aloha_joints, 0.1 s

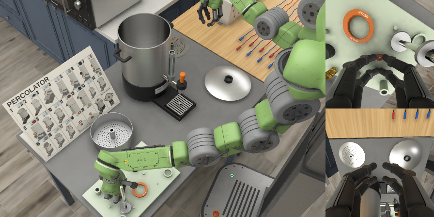R joints 23 -8 88 32 122 145 -66, 494 -369 270, 0 0 -100, -97 26 0, 12, tips 19 -14 146, 18 14 147, -18 14 147, -18 -14 146. L joints 30 15 33 35 31 -100 -79, 509 445 31, 0 0 -100, -17 98 0, 10, tips 19 12 146, 18 -14 145, -18 -7 146, -18 4 146. Torso joints 816. Base. Camera 137 813 1256, 26 -53 -81, -89 -45 1
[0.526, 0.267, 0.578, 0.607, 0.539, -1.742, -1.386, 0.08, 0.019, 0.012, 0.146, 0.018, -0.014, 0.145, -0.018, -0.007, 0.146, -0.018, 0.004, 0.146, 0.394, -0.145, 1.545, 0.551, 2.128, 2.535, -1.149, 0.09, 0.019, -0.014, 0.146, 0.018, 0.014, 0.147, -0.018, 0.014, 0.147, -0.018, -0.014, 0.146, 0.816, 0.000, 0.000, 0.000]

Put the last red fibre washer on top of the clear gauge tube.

[0.512, 0.200, 0.683, 0.643, 0.585, -1.843, -1.308, 0.00, 0.019, 0.001, 0.141, 0.018, 0.000, 0.139, -0.018, 0.008, 0.138, -0.018, -0.010, 0.138, 0.395, -0.146, 1.545, 0.551, 2.128, 2.535, -1.149, 0.09, 0.019, -0.014, 0.146, 0.018, 0.014, 0.147, -0.018, 0.014, 0.147, -0.018, -0.014, 0.146, 0.816, 0.000, 0.000, 0.000]
